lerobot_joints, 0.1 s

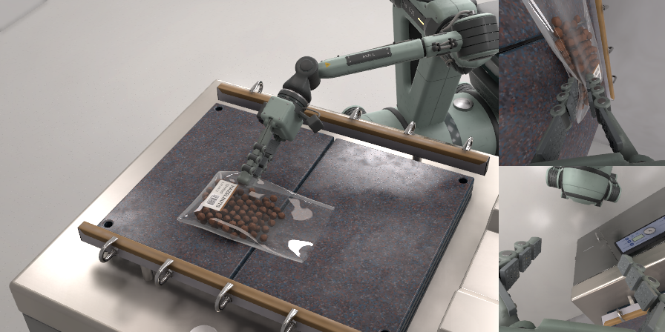R joints 152 18 -99 93 -30 99 -105, 333 14 175, 0 0 -100, 0 100 0, 116. L joints -31 134 24 85 67 -52 -11, 722 542 100, 69 56 -46, 36 29 89, 14. Torso joints 193. Camera 955 1591 1049, -17 -74 -65, -96 27 -6
{"right_j1.pos": 152.4, "right_j2.pos": 18.3, "right_j3.pos": -98.8, "right_j4.pos": 93.2, "right_j5.pos": -30.4, "right_j6.pos": 98.9, "right_j7.pos": -104.9, "right_grip.pos": 100, "left_j1.pos": -30.6, "left_j2.pos": 134.1, "left_j3.pos": 23.5, "left_j4.pos": 84.5, "left_j5.pos": 66.6, "left_j6.pos": -51.7, "left_j7.pos": -10.5, "left_grip.pos": 12, "t1.pos": 193.0}

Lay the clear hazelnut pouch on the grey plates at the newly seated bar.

{"right_j1.pos": 152.4, "right_j2.pos": 18.4, "right_j3.pos": -98.8, "right_j4.pos": 93.4, "right_j5.pos": -30.5, "right_j6.pos": 98.8, "right_j7.pos": -104.9, "right_grip.pos": 100, "left_j1.pos": -28.7, "left_j2.pos": 135.2, "left_j3.pos": 26.3, "left_j4.pos": 88.3, "left_j5.pos": 69.9, "left_j6.pos": -57.1, "left_j7.pos": -10.6, "left_grip.pos": 0, "t1.pos": 194.0}
